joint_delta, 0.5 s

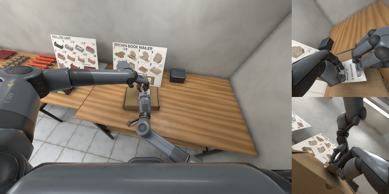R joints -1 13 -53 91 -91 -57 101, 508 11 100, 81 -7 -58, 58 -2 81, 0, tips 17 40 123, 24 51 124, 6 54 124, -13 48 120. L joints 72 49 -87 99 81 -37 0, 578 21 100, -2 5 -100, -41 91 6, 15, tips 17 -31 124, 25 -62 125, 6 -63 125, -14 -63 121. Torso joints 700. Base. Head 0 54. Camera 123 -1 645, 59 0 -81, 0 -100 0

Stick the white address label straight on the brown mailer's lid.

R501499501499502501499500t502509497i499491496m500497498r500499500 L486472479468483528501501t500500500i500500500m500500500r500500500 B500500500
